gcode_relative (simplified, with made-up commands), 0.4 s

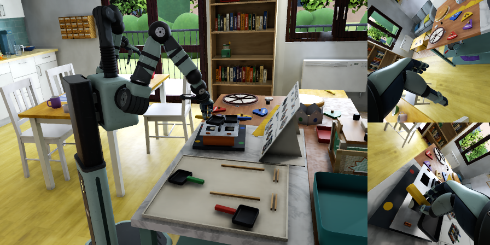R 428 -213 999, 2 -2 -100, 83 55 1, 13, tips 12 24 104, 19 50 105, 4 50 105, -9 36 47. L 346 423 1200, 0 0 -100, -100 0 0, 81, tips 13 10 103, 18 -89 104, 3 -89 105, -11 -90 102. Base. Camera -368 -1379 1518, 46 81 -36, 86 -51 -5

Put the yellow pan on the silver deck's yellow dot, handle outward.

T1 G91 G1 X-1.8 Y35.5 Z-23.0 A0.1 B0.0 C11.5 S0.1
T2 G91 G1 X-0.1 Y0.6 Z-0.1
